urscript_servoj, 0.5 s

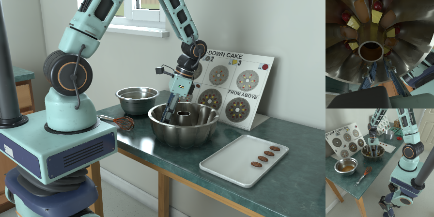R joints 19 28 4 118 10 52 25, 372 -40 62, -24 24 -94, -73 -69 1, 27. Torso joints 380. Base. Camera -386 -697 473, 71 62 -34, 66 -75 0
servoj([0.3258, 0.4892, 0.0783, 2.0612, 0.1792, 0.9001, 0.4285])
rq_move(205)
set_torso([0.380])
set_base([0.000, 0.000, 0.0000])

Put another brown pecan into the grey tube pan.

servoj([0.4304, 0.3737, -0.0032, 1.9447, 0.1986, 1.1326, 0.4361])
rq_move(203)
set_base([0.000, 0.000, 0.0004])
